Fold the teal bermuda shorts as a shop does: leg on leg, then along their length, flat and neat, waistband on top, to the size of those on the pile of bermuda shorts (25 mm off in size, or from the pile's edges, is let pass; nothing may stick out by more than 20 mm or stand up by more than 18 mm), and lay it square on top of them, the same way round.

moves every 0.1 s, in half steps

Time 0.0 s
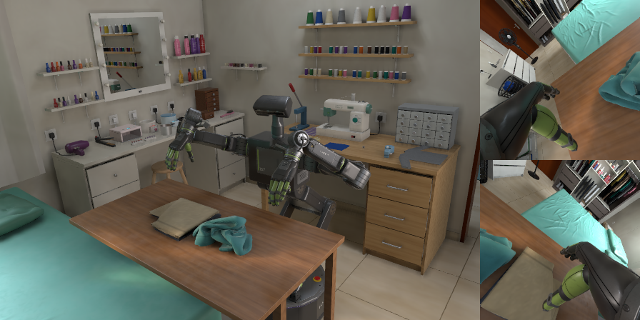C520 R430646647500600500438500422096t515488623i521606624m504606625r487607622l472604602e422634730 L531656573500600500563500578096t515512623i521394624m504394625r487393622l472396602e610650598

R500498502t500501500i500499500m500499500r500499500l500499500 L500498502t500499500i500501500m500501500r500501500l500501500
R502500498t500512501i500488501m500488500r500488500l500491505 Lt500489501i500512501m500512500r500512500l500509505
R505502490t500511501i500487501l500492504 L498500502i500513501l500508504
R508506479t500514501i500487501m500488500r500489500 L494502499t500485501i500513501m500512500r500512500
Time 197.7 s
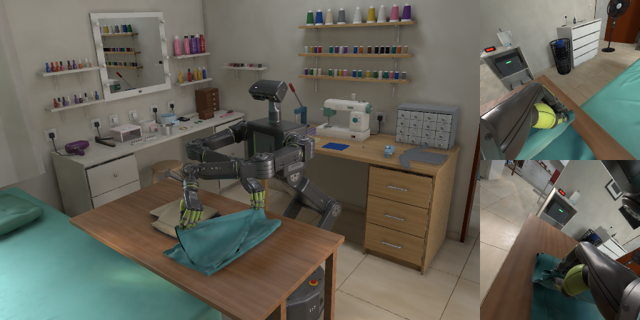C520 R516696636514597478554474420002t514530624i521546624m502548626r487548622l473549609e436650713 L438677566465588467449512585000t513462626i522450626m504448626r487453622l472451610e519637607

R526466484 L543442468502500498500
R524466482500502500500 L543440468502500498500
R526464482 L546442466502500498500
R526466484500502500500 L546444466502500498500
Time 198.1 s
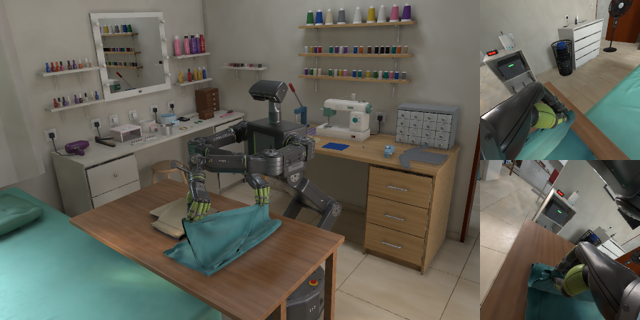C520 R521690632514597479553474419002t514530624i521546624m502548626r487548622l473549609e440646707 L447666559466589469449511585000t513462626i522450626m504448626r487453622l472451610e527632602

R528466483 L546446466
R528468481500502500500 L546448466502500498500e536470485
R528468481 L550452465
R528470483498502500500 L550456465502500500500
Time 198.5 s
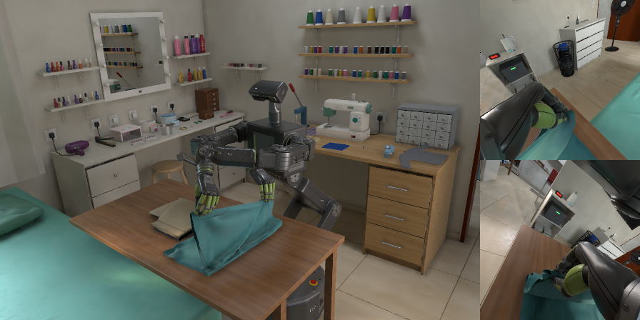C520 R526684628514597479552475419002t514530624i521546624m502548626r487548622l473549609e445642702 L455658552467590470449510586000t513462626i522450626m504448626r487453622l472451610e535627598

R528474483 L550462463504500498500
R528476481500504498500 L550464461
R528478481 L552468459504500498500
R530478481498502500500 L554470459
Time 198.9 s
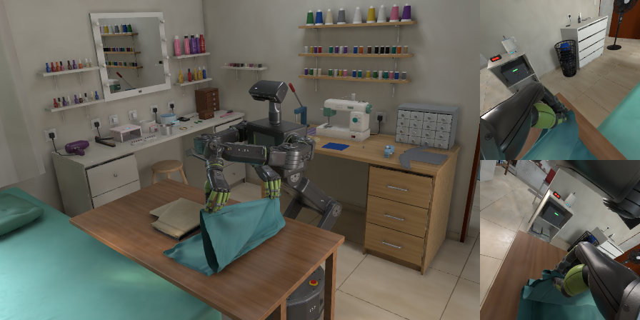C520 R533678623514597478551474418002t514530624i521546624m502548626r487548622l473549609e450639696 L467650542469591473450508586000t513462626i522450626m504448626r487453622l472451610e543625596

R530480481498502500500 L557472457502500500500
R530480481e530476477 L559474458502500500500
R530482481498502498500e530466479 L557476457504500498500e537490494
R530484481e530472481 L554480459e531490493
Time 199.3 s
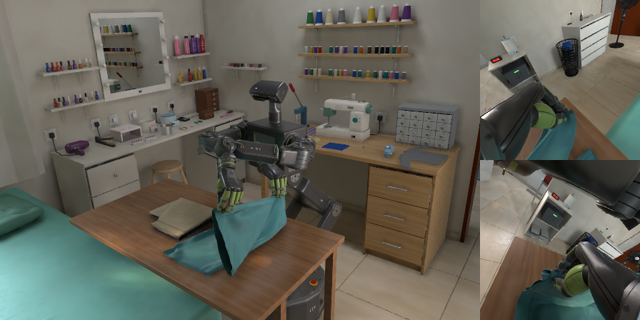C520 R539674618514596477550473417002t514530624i521546624m502548626r487548622l473549609e456634692 L479646533469592475450506586000t513462626i522450626m504448626r487453622l472451610e551623593

R526488484498502500500 L546482466502500500500
R519492490 L539488474502500500500
R515492493 L528490481
R510494497 L519492488500500500500
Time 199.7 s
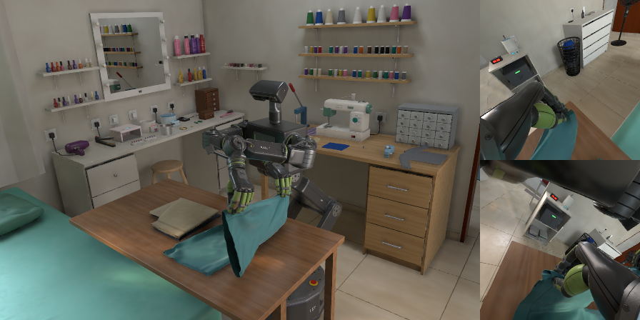C520 R543672614514596476549473417002t514530624i521546624m502548626r487549623l473549609e461632689 L487644527470593477450505586000t513462626i522450626m504448626r487453622l472451610e555623592

R506496503500502500500
R502498504 L504492500
hold
hold
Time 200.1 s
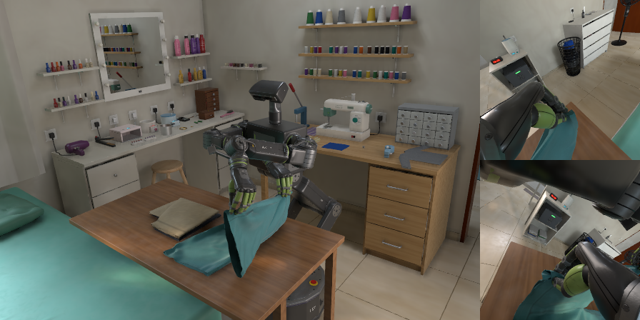C520 R544672614513596476548473417002t514530624i521546624m502548626r487549623l473549609e462631689 L488644526470593477450505586000t513462626i522450626m504448626r487453622l472451610e556623592

hold
B499502500
B497511500
B495524500
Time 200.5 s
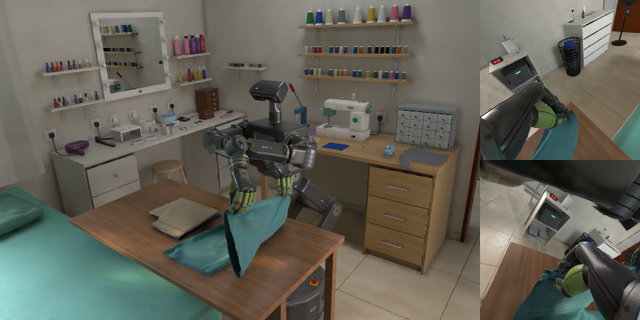C520 R544672613514596476548472417002t514530624i521546624m502548626r487549623l473549609e463631688 L488643525470593477450505586000t513462626i522450626m504448626r487453622l472451610e557623591

R508502501500500500500 L508498497 B493534500
B492536500
B493530500
B496516500
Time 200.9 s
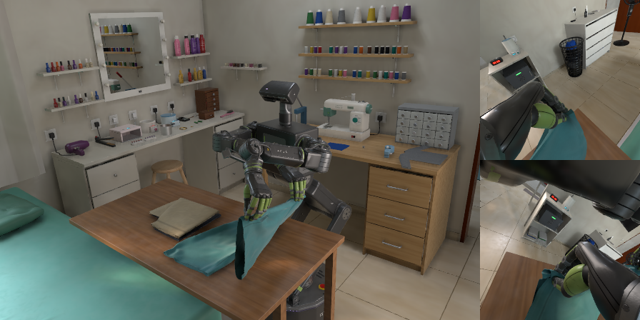C520 R557673602513596476549473417002t514530624i521546624m502548626r487549623l473549609e474632678 L502645514469593478450504586000t513462626i522450626m504448626r487453622l472451610e568623582

hold
hold
hold
hold
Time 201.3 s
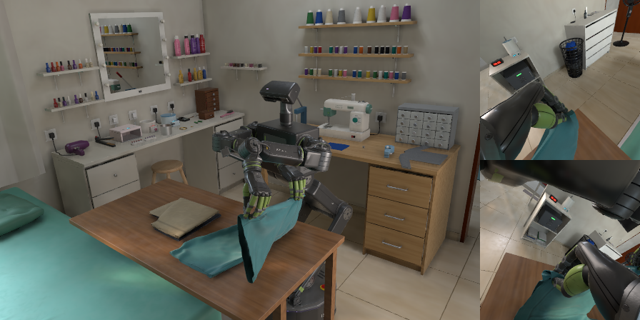C520 R555672604514596475548472417002t514530624i521546624m502548626r487549623l473549609e474632678 L499643516470593477450506586000t513462626i522450626m504448626r487453622l472451610e568623582

hold
hold
hold
hold
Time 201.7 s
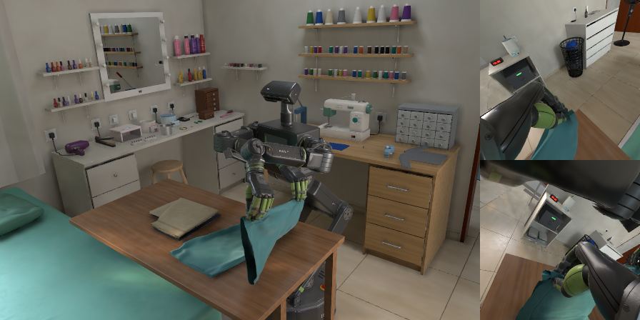C520 R557672603513596476549473417002t514530624i521546624m502548626r487549623l473549609e475632678 L501644514470593477450505586000t513462626i522450626m504448626r487453622l472451610e569623582

hold
R500498504500500500500 L502496504
R502498502
hold
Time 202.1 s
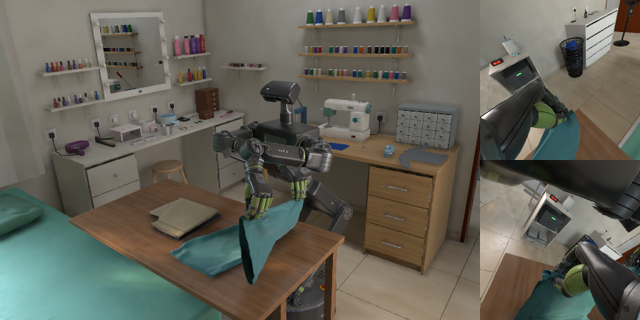C520 R557672603513596476549472417002t514530624i521546624m502548626r487549623l473549609e475632678 L501644515470593477450505586000t513462626i522450626m504448626r487453622l472451610e569623582

hold
hold
hold
hold
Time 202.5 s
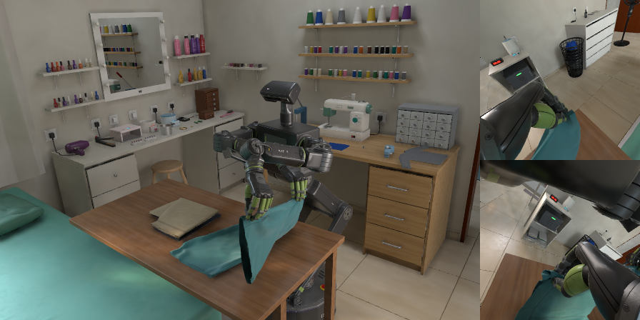C520 R557672603513596476549472417002t514530624i521546624m502548626r487549623l473549609e475631678 L501644515470593477450505586000t513462626i522450626m504448626r487453622l472451610e569623582

hold
hold
hold
hold
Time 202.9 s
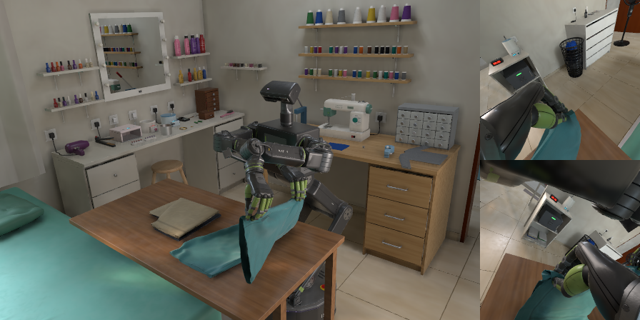C520 R557672603513596476549472417002t514530624i521546624m502548626r487549623l473549609e475631678 L501644515470593477450505586000t513462626i522450626m504448626r487453622l472451610e569623582

hold
hold
hold
hold
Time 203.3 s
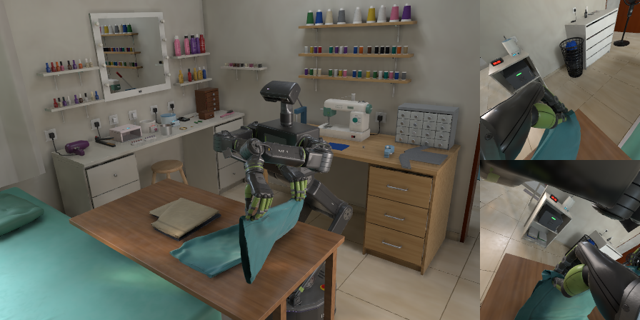C520 R557672603513596476549472417002t514530624i521546624m502548626r487549623l473549609e475631678 L501644515470593477450505586000t513462626i522450626m504448626r487453622l472451610e569623582

hold
hold
hold
hold
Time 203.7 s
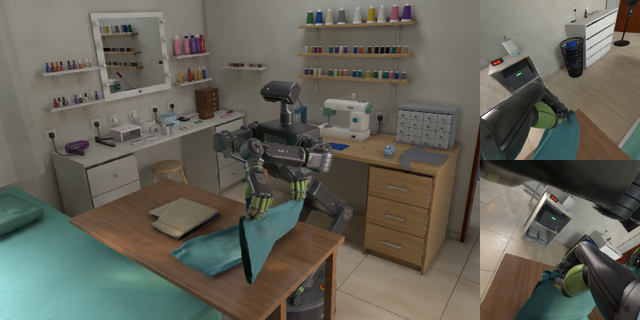C520 R557672603513596476549472417002t514530624i521546624m502548626r487549623l473549609e475631678 L501644515470593477450505586000t513462626i522450626m504448626r487453622l472451610e569623582

hold
hold
hold
hold
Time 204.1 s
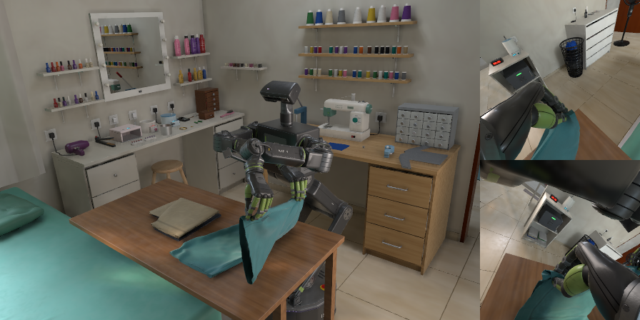C520 R557672603513596476549472417002t514530624i521546624m502548626r487549623l473549609e475631678 L501644515470593477450505586000t513462626i522450626m504448626r487453622l472451610e569623582

hold
hold
hold
hold
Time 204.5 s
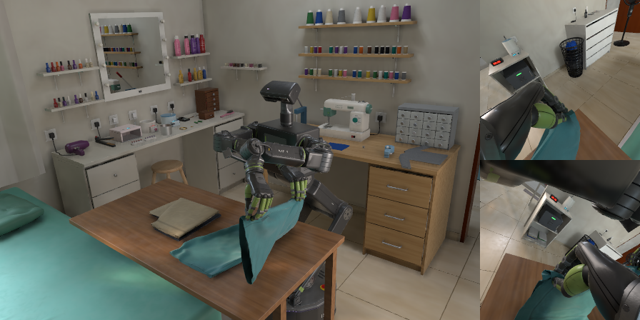C520 R557672603513596476549472417002t514530624i521546624m502548626r487549623l473549609e475631678 L501644515470593477450505586000t513462626i522450626m504448626r487453622l472451610e569623582

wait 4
R499502506 L498498504
R499506506 L495502508
R497510508 L493506511
R497514510 L490508515
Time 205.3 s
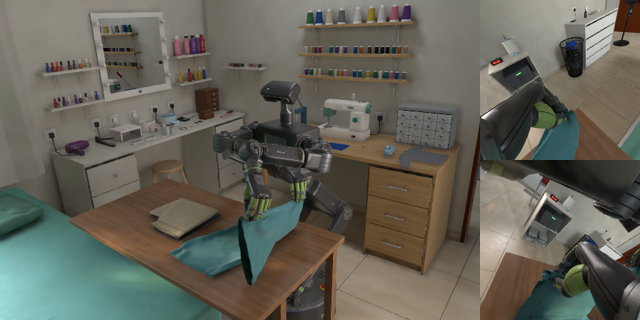C520 R556674603513596476549472417002t514530624i521546624m502548626r487549623l473549609e474632678 L500646516470593477450505586000t513462626i522450626m504448626r487453622l472451610e569624581

R495518512 L484512519498498500500
R493522513 L480516522
R490524515 L477520526
R488524517500500498500 L475520528498500500500
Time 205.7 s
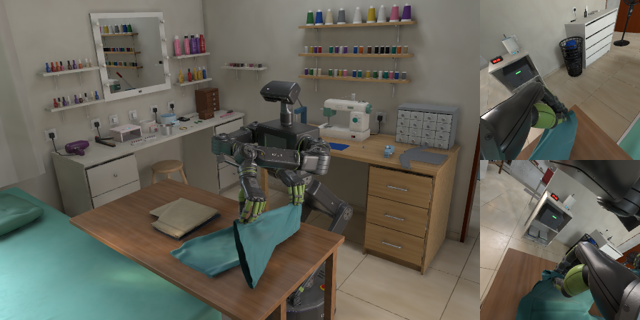C520 R555678605513596476549472417002t514530624i521546624m502548626r487549623l473549609e472635679 L495650520470592476449506586000t513462626i522450626m504448626r487453622l472451610e567625581

R486522519 L475518528496500500500
R486522519500498500500 L473518529
R486522521 L473516531498498500500
R482520522 L473516531498498500500
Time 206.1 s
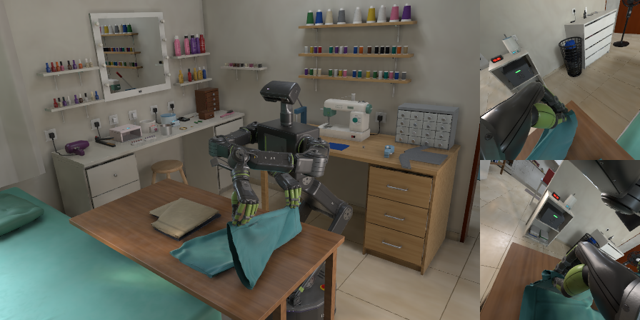C520 R551683608514596476549472418002t514530624i521546624m502548626r487548622l473549609e468638681 L489655526471592474449507585000t513462626i522450626m504448626r487453622l472451610e563627582

R482520522e479530514 L473516531
R482520522502498500500e480546516 L473518529498500502500e481502504
R482520520 L473520529
R480518520 L471518529496500502500
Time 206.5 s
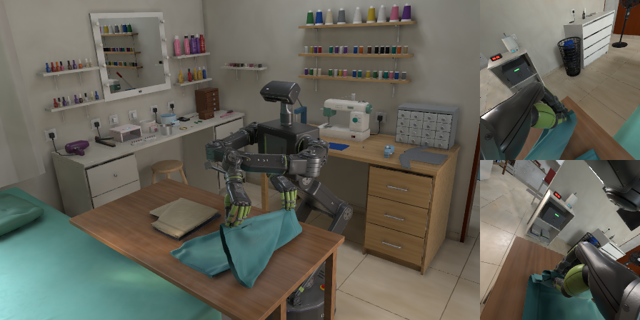C520 R547687612514596477550473418002t514530624i521546624m502548626r487548622l473549609e464645685 L483659531470591473449508585000t513462626i522450626m504448626r487453622l472451610e559628583

R480522522 L473522529
R480520522502498500500 L473522531498500502500
R482518522e484500517 L473522529
R482518522e484498517 L471522529498500502500
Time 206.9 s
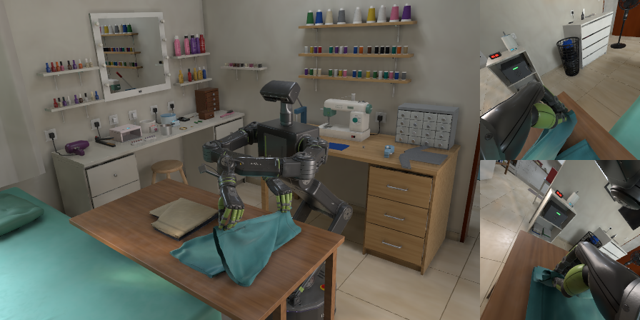C520 R543692616514596478551474418002t514530624i521546624m502548626r487548622l473549609e460646689 L476664537469591472449509585000t513462626i522450626m504448626r487453622l472451610e555631584

R480518522e482498518 L471522529498502502500
R480518522e484508519 L473526531498502502500t505469487i497516493m500509496
R482514520500498502500 L471522529t505467485i497517492m500510495
R482514520 L471522529t506466484i497518492
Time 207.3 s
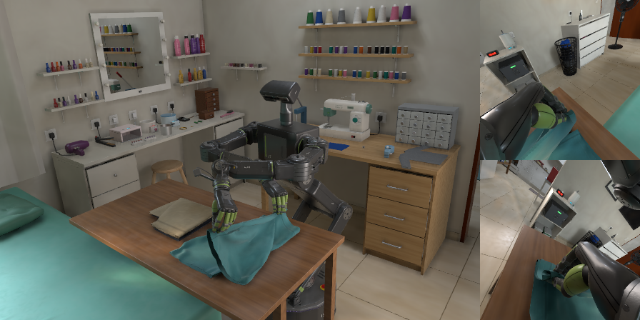C520 R538696620514596478552474419002t514530624i521546624m502548626r487548622l473549609e456647693 L470670543468590471449509586000t512462626i521449626m503448626r487453622l472451610e550633586

R480516520 L471524529498502500500t506469487i498517493m501509496
R482514520 L471524531t505477492i499513495m502507497
R482514520 L469524531498502502500t504481493i499510496m502506497
R484514520500498500500 L469526531m501506497
